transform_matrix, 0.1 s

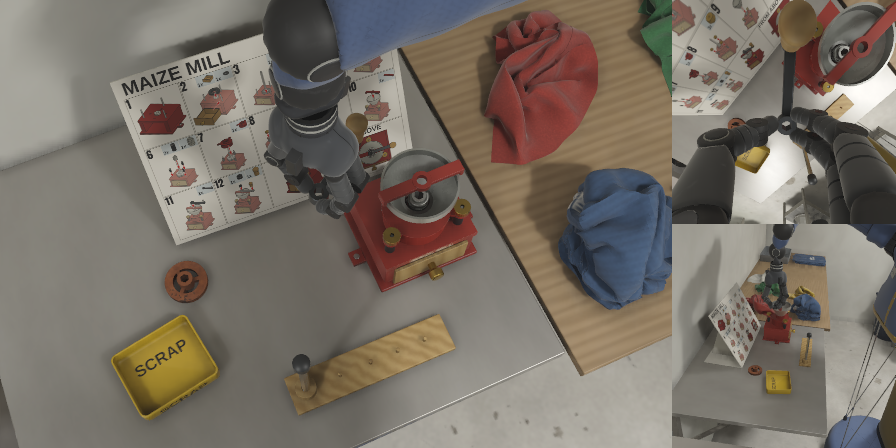R 666 -135 261, -1 1 -100, -86 -50 1, 13, tips 0 -18 175, 15 17 177, -15 19 178. Base. Camera 249 67 1213, 35 -19 -92, -50 -86 -1
matrix: 0.504 -0.864 -0.014 0.666 -0.864 -0.504 0.007 -0.135 -0.013 0.009 -1.000 0.261; gripper: 0.013; thumb: 0.000 -0.018 0.175; index: 0.015 0.017 0.177; middle: -0.015 0.019 0.178
base: 0.000 0.000 0.000

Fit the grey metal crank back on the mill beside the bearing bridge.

matrix: 0.288 -0.957 -0.036 0.653 -0.958 -0.288 -0.005 -0.188 -0.006 0.035 -0.999 0.265; gripper: 0.000; thumb: 0.000 0.012 0.160; index: 0.015 -0.007 0.166; middle: -0.015 -0.007 0.167
base: 0.000 0.000 0.001
